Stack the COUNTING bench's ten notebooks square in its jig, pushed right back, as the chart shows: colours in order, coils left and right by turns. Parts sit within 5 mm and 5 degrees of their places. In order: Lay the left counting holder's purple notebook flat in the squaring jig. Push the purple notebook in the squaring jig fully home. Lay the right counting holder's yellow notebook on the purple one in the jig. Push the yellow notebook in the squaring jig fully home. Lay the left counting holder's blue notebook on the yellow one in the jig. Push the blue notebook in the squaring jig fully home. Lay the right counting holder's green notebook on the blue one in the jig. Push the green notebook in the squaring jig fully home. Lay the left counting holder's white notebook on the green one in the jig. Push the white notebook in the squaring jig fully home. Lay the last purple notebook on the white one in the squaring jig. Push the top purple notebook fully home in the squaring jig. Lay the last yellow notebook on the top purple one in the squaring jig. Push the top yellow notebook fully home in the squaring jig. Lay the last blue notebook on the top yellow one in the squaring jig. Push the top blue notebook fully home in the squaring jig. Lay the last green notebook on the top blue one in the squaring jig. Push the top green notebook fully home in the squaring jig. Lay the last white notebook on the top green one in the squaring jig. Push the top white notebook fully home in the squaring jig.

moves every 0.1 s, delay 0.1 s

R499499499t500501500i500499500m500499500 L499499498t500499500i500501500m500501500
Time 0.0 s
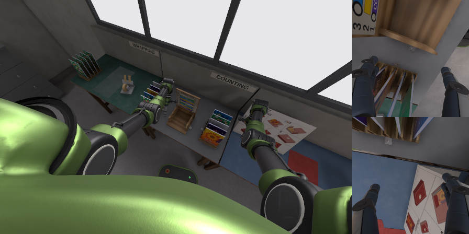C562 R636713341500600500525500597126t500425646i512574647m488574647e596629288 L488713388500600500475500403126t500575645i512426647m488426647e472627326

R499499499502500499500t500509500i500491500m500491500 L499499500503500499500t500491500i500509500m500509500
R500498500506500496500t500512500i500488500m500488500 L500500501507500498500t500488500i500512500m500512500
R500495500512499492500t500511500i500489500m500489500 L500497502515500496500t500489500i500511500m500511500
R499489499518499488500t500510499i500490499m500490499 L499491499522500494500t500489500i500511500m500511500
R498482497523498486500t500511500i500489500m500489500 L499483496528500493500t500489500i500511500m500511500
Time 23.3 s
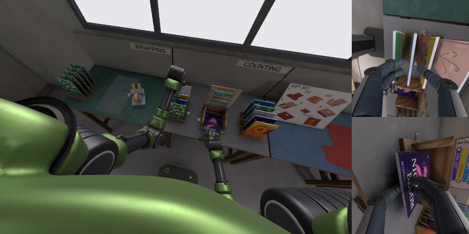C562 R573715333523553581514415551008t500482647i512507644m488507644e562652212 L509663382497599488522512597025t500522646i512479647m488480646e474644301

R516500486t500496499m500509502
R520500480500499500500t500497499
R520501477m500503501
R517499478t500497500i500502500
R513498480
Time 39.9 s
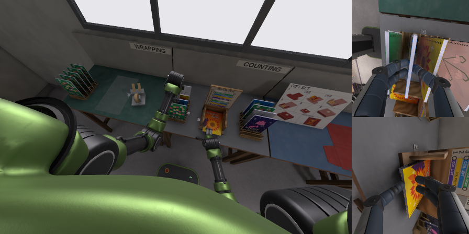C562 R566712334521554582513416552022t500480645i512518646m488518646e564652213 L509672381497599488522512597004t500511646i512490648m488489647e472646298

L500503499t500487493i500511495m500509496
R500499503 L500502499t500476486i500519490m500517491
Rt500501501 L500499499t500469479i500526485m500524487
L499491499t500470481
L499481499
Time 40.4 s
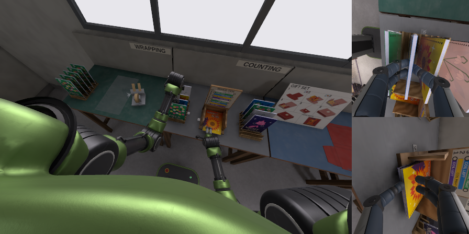C562 R567712336521554581513416553022t500479646i512518646m488518646e564652215 L509673381497599488522512597000t500508645i512491647m488490646e472646298

Rt500501500 L499466500
L500457500
L500456500
L500462499
L499475499
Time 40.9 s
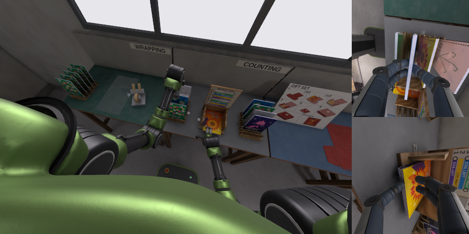C562 R567712336521554581513416553022t500479646i512518646m488518646e564652215 L509660382498599488522512597000t500508645i512491647m488490646e474644302

Rt500502500
hold
Rt500502499
L500498499
hold
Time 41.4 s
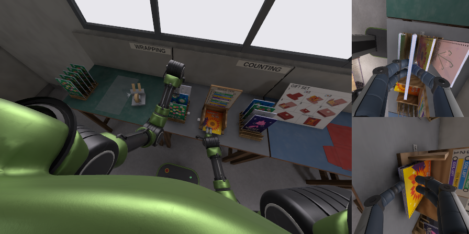C562 R567712336521555581513416553022t500480646i512518646m488518646e564652215 L508656381497599488522512597000t500508645i512491647m488490646e475643304

R500499501t500498500i500505501m500505501 L501498499500500499500
R499497498t500497500 L503494499497499496500
R498494494501499500500t500497500i500504500 L506489500494497492500
R498484491503494500500t500497500m500502500 L512480503488493484500
R497472490506487499500 L518473506481490476500
R499455496510477499500t500499500 L524467510474488468500
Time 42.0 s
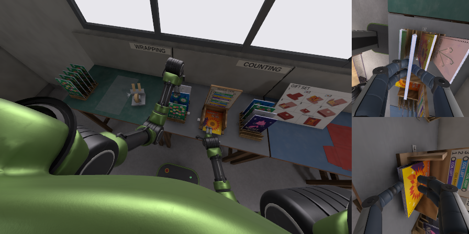C562 R566711335520554582513416552029t500476645i512523647m488523647e564652213 L510653381505598483520516597000t500508645i512491647m488490646e475641306

R501441504514468498500 L527466512469486464500
R504429513519461497500 L525470511464487462500
R507423518523457495500 L520477507460488463500
R510420515528454494500 L511486497456492465500t500472483m500524487
R513420507532454494500 L502494487453495468500
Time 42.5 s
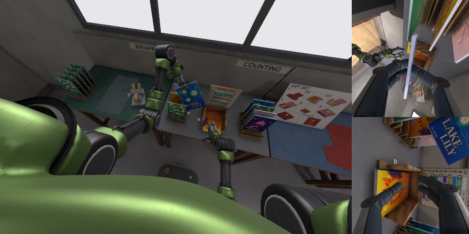C562 R566689337485538591493407537031t500475645i512523646m488523647e557651208 L521642385550572452518546587000t500508644i512491647m488490646e471632321

R514422493536455494500 L495503475451498470500
R512425482540457494500 L492510467450500472500
R506433475541461495500 L493517461452502475500
R499442474539466496500 L496519461457503478500
R493457480531474498500 L500519466466502484500
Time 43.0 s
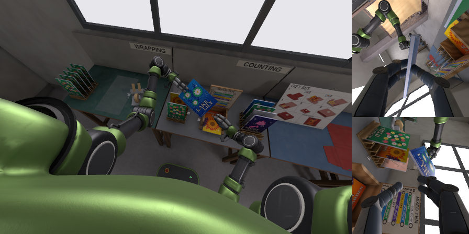C562 R569659335435501576479404483031t500475645i512523646m488523647e552653220 L522642375568507427541579546000t500508644i512491647m488490646e464632322

R491470486523482499500 L502515475476501488500
R492484492513489499500 L502509484
R495492496 L501504491
R498497498503498500500 Lt500473484i500527485m500525486
R499499499 L500500498499501499500
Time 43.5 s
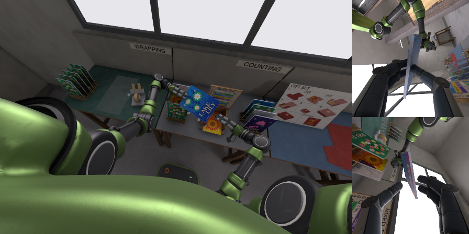C562 R566647330418483555485414451031t500475645i512523646m488523647e554654225 L522646366565472430554582519000t500507644i512491647m488490647e463637317

hold
hold
L500499499500500500500
R499499499t500504500i500496500m500495500
R496495500500500497500
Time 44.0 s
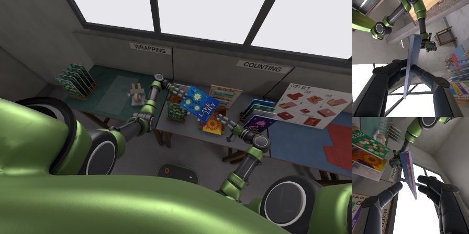C562 R566646330418482554485415450031t500475645i512523646m488523647e554654225 L522647366565471429555582517000t500508644i512491647m488490647e463636317

R491491502500501495500t500504500i500496500m500495500
R486490505500501494500t500504500i500496500m500495500
R482491509500501494500t500504500i500496500m500495500
R480493512t500504500i500496500m500495500
R479495513500500497500t500504500i500496500m500494500
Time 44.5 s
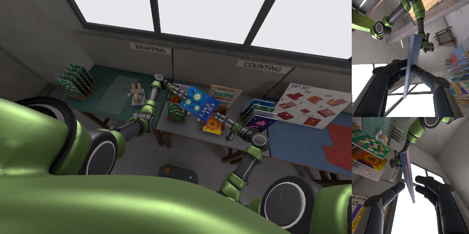C562 R563644332418487555480416450019t500481645i512517646m488516647e554654224 L522647366565472429555582518000t500508644i512491647m488490647e463636317

R482498512t500504500i500496500m500494500 Lt500474485m500526485
R486499510t500504500i500496500m500494500
R491499507t500504500i500495500m500494500
R494499504t500504500i500495500m500494499
Rt500499500i500495500m500499499
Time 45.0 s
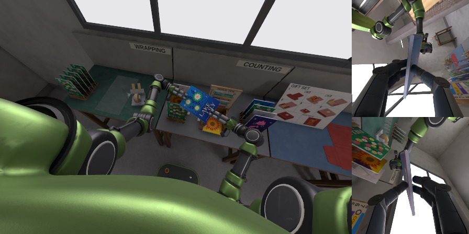C562 R556643336417489555478416450007t500487645i512512646m488509647e556654224 L522647366565472429555582518000t500508644i512491647m488490647e463636317

Rt500499500i500495500
Rt500501500i500499500m500498499 L500499498
Rt500514494i500493496m500489496
Rt500525487i500484491m500481491
Rt500531480i500477487m500475486
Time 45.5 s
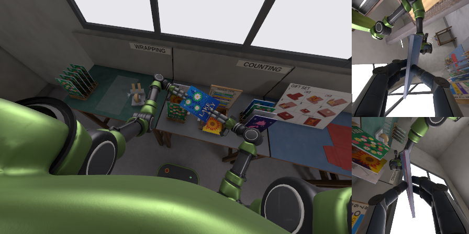C562 R556643337417489555478416450003t500487646i512508647m488508647e556654224 L522647366565472429555582518000t500508644i512491647m488490647e463636317

Rt500529481m500475486 Lt500480489i500521489m500520489
Rt500528482 Lt500493497i500508497m500507497
Rt500528483 Lt500501500i500499500m500499500
Lt500502500i500498500m500498500
Lt500503500i500497500m500497500
Lt500504500i500496500m500496500
Lt500511500i500490499m500491499
Lt500512500i500492499m500493499
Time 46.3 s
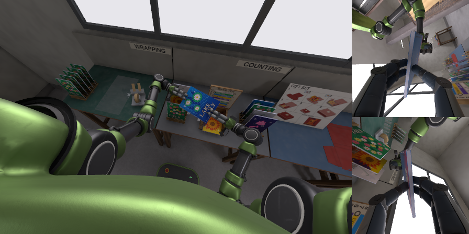C562 R556643337417489555478416450000t500490644i512507646m488507646e556654224 L522647366565471430555582518008t500512645i512487648m488486647e463636317

Lt500512500m500495500
Lt500506501
Lt500500501
L498499499t500497501
R500499498500501500500 L497499501t500497500
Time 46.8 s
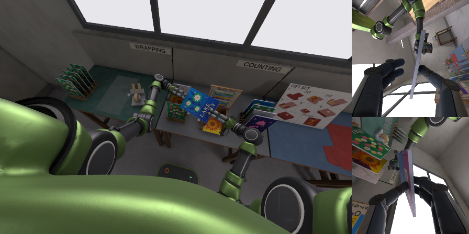C562 R556643337417489555478416450000t500490644i512508646m488507647e556654224 L522646366565471430555582518029t500525645i512479647m488479647e463636317

R504499496499502499500 L494500504
R508498493495504499500t500527484i500477487m500474486 L490499508501500501500
R514496489488510498500 L485497517505501503500
R518496486480517497500 L482493527510503506500t500499500
R517499486473527498500 L484488537519505512500
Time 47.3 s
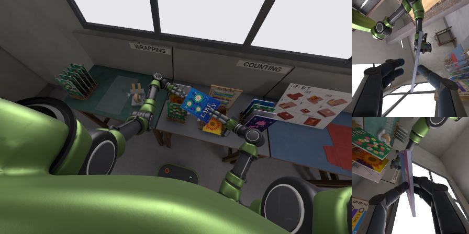C562 R558643336419493559475414455000t500490644i512507646m488507647e555654223 L519647368565473429554582518026t500523646i512479647m488479647e462635320

R514505487470536500500 L488486542528507518500
R510515486473545505500 L495488544536508523500
R508524483478550509500 L500492543542509526500
R509533478487552513500 L503497540543509527500
R510539474493552515500 L505502537543509527500
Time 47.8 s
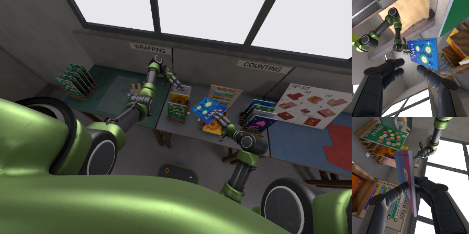C562 R564647331454518587468405503000t500490644i512508646m488507647e551650209 L515644384560514421538581544025t500522646i512479647m488479647e464621334

R512544471498549515500 L506507537543509528500
R513546470501546515500 L507510538544509528500
R511541473502537513500 L507513540545510529500
R509532479502528511500t500526485i500476486m500473484 L507514541546511530500
R505520486502517507500 L507518538543510529500
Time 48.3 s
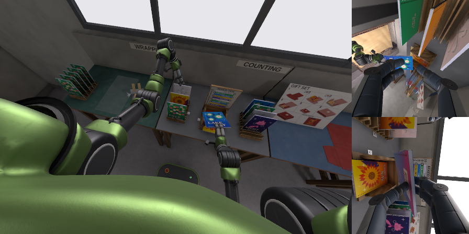C562 R569664322511521597496402522000t500490644i512508646m488507647e563641186 L517648400534574442520554581025t500522646i512479647m488479647e474616336

R503511492 L506521533539509526500
L504525523530508520500
L502527515522506514500
R499500499500501500500 L500526507513504508500
L499521502
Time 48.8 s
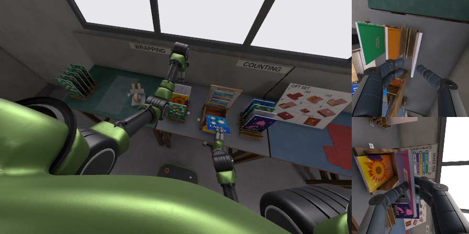C562 R571669319524521595505402520000t500490644i512508646m488507647e568639184 L518657413501598483520517597025t500522646i512479647m488479647e482622329

R499499500 L499515499
L499508498501500501500
L500503498
hold
hold
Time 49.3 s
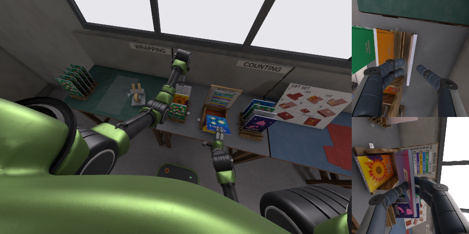C562 R571670319525521595505402521000t500490644i512508646m488507647e569640184 L518663414497599488521512597025t500522646i512479647m488479647e483624326

hold
R499506499
R500515500500501499500
R500531501
R501545503499501500500
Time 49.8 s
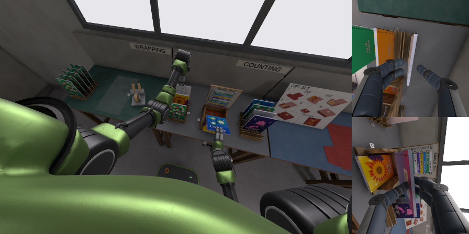C562 R571671319525521595505402521000t500490644i512508646m488507647e569640184 L518663414496599488521512597025t500522646i512479647m488479647e483624326

R501556506497501501500
R501561509495501502500
R501560513491500503500t500525486
R501557516487500504500
R501550518484500504500
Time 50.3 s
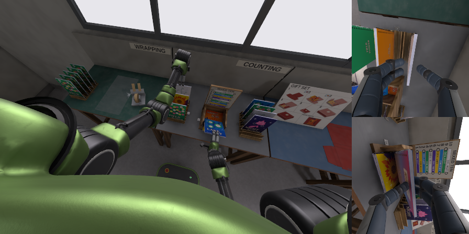C562 R571692322526526593506403525000t500490644i512508646m488507647e567643190 L518663414496599488521512597025t500522646i512479647m488479647e483624326

R501543518484500505500
R501533515486500504500t500528484i500478488m500475486
R501523511489500504500
Ri500481490m500477488
hold
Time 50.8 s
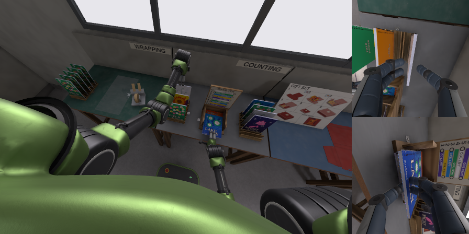C562 R572708328524543587511410542001t500487646i512505644m488504645e563649203 L518663414496599488521512597025t500522646i512479647m488479647e483624326

hold
R500500500t500531481m500478488
hold
hold
R500505502498500500500t500525487i500486493m500483492
R500510504t500509497i500495498m500494498
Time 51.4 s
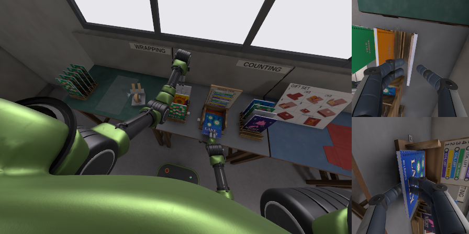C562 R572710329524546586512411544001t500486646i512504644m488505645e563650205 L518663414496599488521512597025t500522646i512479647m488479647e483624326

R500513505498500501500t500499500i500501500m500501500
R500512503t500498499i500502500m500502500
R499508500499499501500t500498499i500504500m500504500
R499505494t500498499i500505500m500505500
R502503485t500495500i500511502m500512501
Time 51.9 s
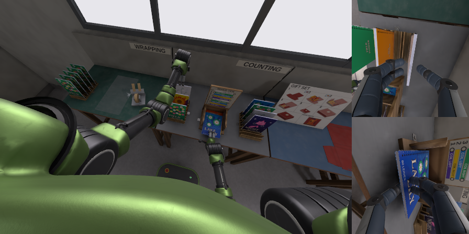C562 R572714330523547585513412546007t500483646i512507644m488507645e563651207 L518663414496599488521512597025t500522646i512479647m488479647e483624326

R506500478500499500500t500497500i500512502m500513501
R511493476i500512502m500512501
R515488479t500500499i500505501m500504501
R514486492i500500501m500499500 L499499499
R511489506i500498500
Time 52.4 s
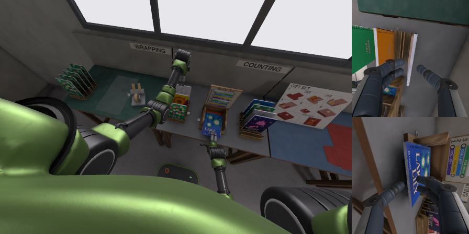C562 R575713324522548585512412546025t500479646i512521646m488522646e561648201 L518663414496599488521512597025t500522646i512479647m488479647e483624326

R509493520m500498500
R508496528
R507498527
R505499520
hold
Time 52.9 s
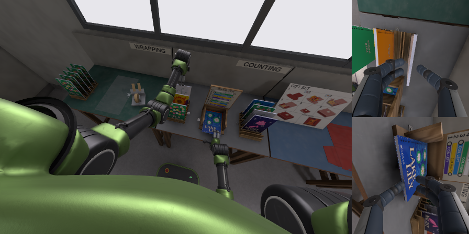C562 R579710330522547585512412546023t500480645i512519647m488519646e559650206 L518663414496599488521512597025t500522646i512479647m488479647e483624326

R501499505
Rt500501501
hold
hold
Rt500502500
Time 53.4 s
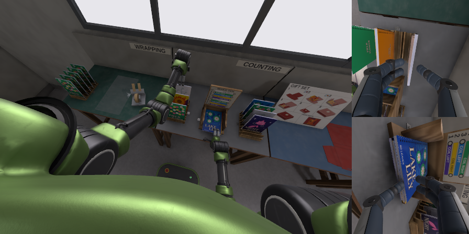C562 R580710333522548585512412547024t500479646i512519647m488519647e559651210 L518663415496599488521512597025t500522646i512479647m488479647e483624327

R500499503t500501500i500501500m500501500
R500498500
R500495497501501501500
R502488493502506503500t500501500m500501500
R507479491502513507500t500501500
R516469494504524513500
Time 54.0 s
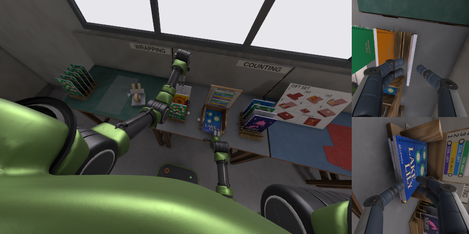C562 R580709332523548585514412546024t500479646i512520647m488520647e559651208 L518663414496599488521512597025t500522646i512479647m488479647e483624326

R526460502505533519500t500499500
R535456512506541524500
R541454521506545527500
R545455528506548528500
R547456531506549528500
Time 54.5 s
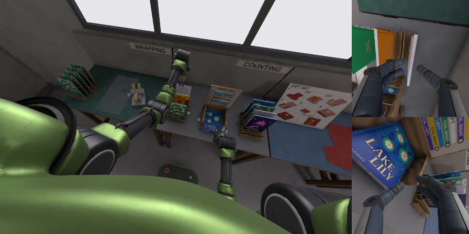C562 R590695333545552573551418527025t500479646i512520647m488520647e558652212 L518663414496599488521512597025t500522646i512479647m488479647e483624326

R549458532506549527500
R550459532506550527500
R550460532506550527500
R550461532506550527500
R551462531506550526500
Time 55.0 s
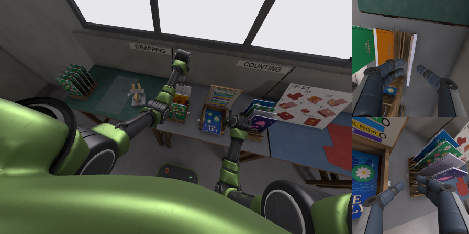C562 R610680345561568541579443476025t500478646i512520647m488520647e563654238 L518663414496599488521512597025t500522646i512479647m488479647e483624326

R552464531505551526500
R553466529505551526500
R555468528504551526500
R557470525504551525500
R559473522503551525500
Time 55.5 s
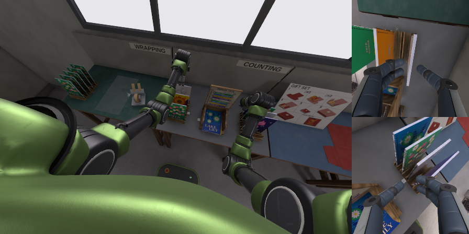C562 R630667356550587507558473424025t500478646i512520647m488520647e578647266 L518663414496599488521512597025t500522646i512479647m488479647e482624325

R560476519503551525500
R561479517503550524500
R556485513503547522500
R550492510503541519500
R536503505502531515500
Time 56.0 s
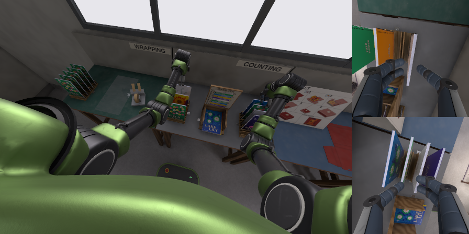C562 R652659363515598487503486401025t500478646i512520647m488520647e598630286 L518663414496599488521512597025t500522646i512479647m488479647e482625325

R524511502502521510500
R512515499501512505500
R504514498
R500509498
R499505498
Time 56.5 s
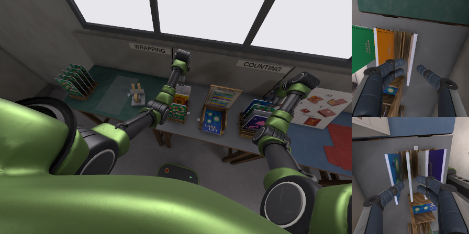C562 R662662365497599487475486404025t500478646i512520647m488520647e606622289 L517663414496599488521512597025t500522646i512479647m488479647e482625325

hold
hold
hold
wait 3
R497498499
hold
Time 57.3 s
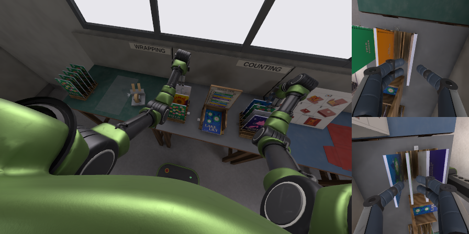C562 R663664365497599487475487404025t500478646i512520647m488520647e606623289 L518663414496599488521512597025t500522646i512479647m488479647e482625325

hold
hold
hold
R497508499501500500500t500506500i500495500m500495500
R496516498
R495522498t500506500i500495500m500495500
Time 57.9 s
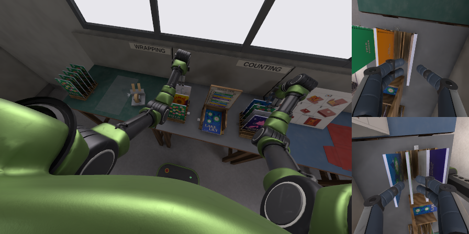C562 R662665365497599487475487404021t500481646i512518647m488519647e606623288 L518663414496599488521512597025t500522646i512479647m488479647e482625325

R496521498t500506500i500495500m500495500
R497517498t500506500i500495500m500495500
R498512498t500506500i500495500m500495500
R498507498t500506500i500495500m500495500
Rt500506500i500495500m500495500
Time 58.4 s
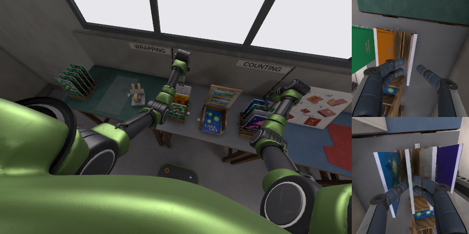C562 R661672364497599488475487404005t500489646i512512647m488512647e604625287 L518663414496599488521512597025t500522646i512479647m488479647e482625325

R498502498t500506497i500495498m500496498
R498502499t500518490i500486493m500487493
R499501499t500527482i500478488m500478488
R499499499t500530480i500476487m500476487
R499492499i500476487
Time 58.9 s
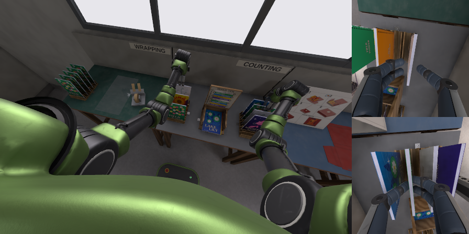C562 R661673364497599488475487404000t500492645i512510646m488510646e604626287 L518663414496599488521512597025t500522646i512479647m488479647e482625325

R498483499
R496468500500499500500t500528482
R491456500500498500500
R479449502499495500500
R465448504499492500500
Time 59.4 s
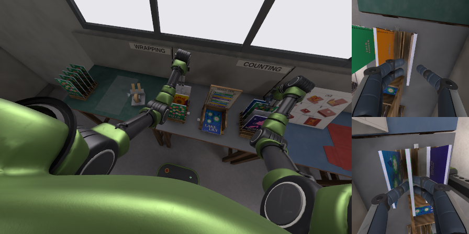C562 R660664364497599488476487404000t500493645i512510646m488510646e604625287 L517663414496599488521512597025t500522646i512479647m488479647e482625325

R447455507498486499500
R434462507497481497500
R425468503497475494500
R422472497497470491500
R423477487497464486500
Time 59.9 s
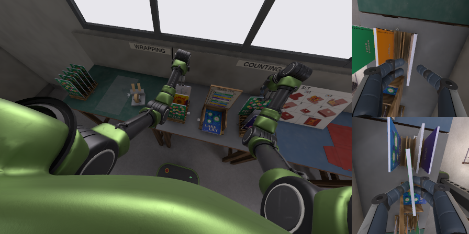C562 R639649367504599485497485401000t500493645i512510646m488510646e597627290 L517663414496599488521512597025t500522646i512479647m488479647e482625325

R427483477497458481500
R433491466497455476500
R440499458497453473500
R446506452497452471500
R452511448496452469500
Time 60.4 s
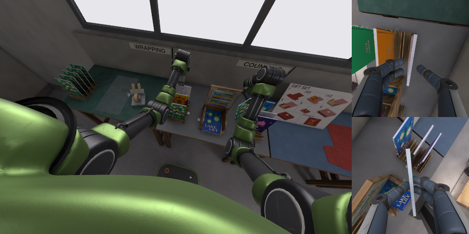C562 R613644357539592494545475414000t500493645i512510646m488510646e580639282 L518663414496599488521512597025t500522646i512479647m488479647e482625325

R455514445496453467500
R458516444496454466500
R460516445496454466500
R462516448496454466500t500527482i500475486
R464516454496454466500
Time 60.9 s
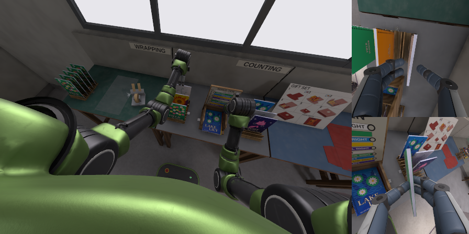C562 R597649337569567526570445455000t500493644i512510646m488510646e564653250 L518663414496599488521512597025t500522646i512479647m488479647e483624325

R465516459497454466500
R466517466497454466500
R467518472498453466500
R467522478498453467500
R467526481498453468500t500526484i500474486m500475487
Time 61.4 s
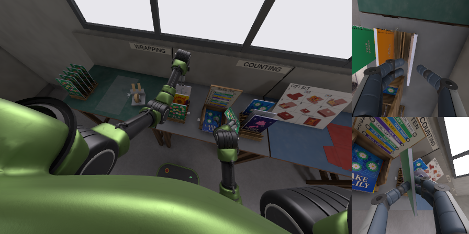C562 R584655325564537567552415498000t500493644i512510646m488511646e564651210 L518663414496599488521512597025t500522646i512479647m488479647e483624326

R468530483498456470500
R470532485498460473500
R476528488498469478500
R483522491498478484500
R490513494499487491500
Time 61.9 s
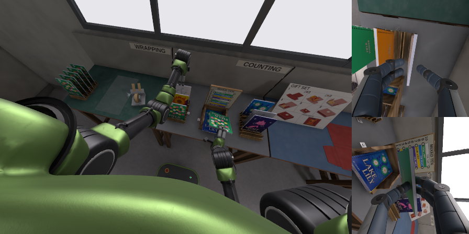C562 R572666320531522593513403519000t500494644i512511647m488511647e569641187 L518663414496599488521512597025t500522646i512479647m488479647e483624326

hold
R497502498t500525485i500473485m500474486
hold
hold
hold
